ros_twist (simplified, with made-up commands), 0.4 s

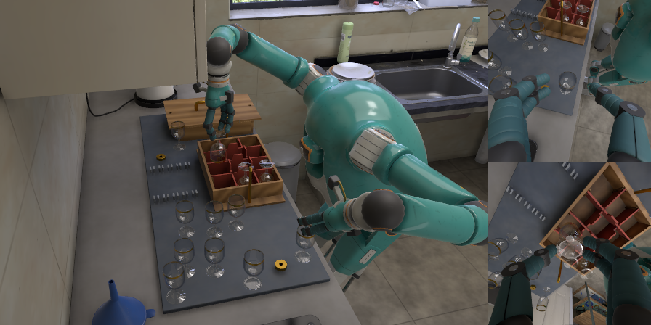R 463 34 199, 1 1 -100, -70 -72 -1, 38, tips 0 -28 145, 12 27 146, -12 27 146. L 306 422 176, 12 -71 -69, -98 -21 5, 60, tips 0 39 145, 12 -38 147, -12 -38 147. Base. Camera 658 1084 828, -21 -80 -57, -97 24 2

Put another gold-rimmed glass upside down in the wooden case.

right_twist: {linear: {x: 0.000, y: 0.000, z: 0.000}, angular: {x: 0.00, y: 0.00, z: 0.00}}
right_gripper: {position: 0.024}
right_thumb: {thumb_x: 0.000, thumb_y: 0.000, thumb_z: 0.000}
right_index: {index_x: 0.000, index_y: 0.000, index_z: 0.000}
right_middle: {middle_x: 0.000, middle_y: 0.000, middle_z: 0.000}
left_twist: {linear: {x: -0.003, y: 0.011, z: -0.099}, angular: {x: 0.05, y: -0.08, z: -0.05}}
left_gripper: {position: 0.060}
left_thumb: {thumb_x: 0.000, thumb_y: 0.000, thumb_z: 0.000}
left_index: {index_x: 0.000, index_y: 0.000, index_z: 0.000}
left_middle: {middle_x: 0.000, middle_y: 0.000, middle_z: 0.000}
cmd_vel: {linear: {x: 0.000, y: 0.000}, angular: {z: 0.000}}
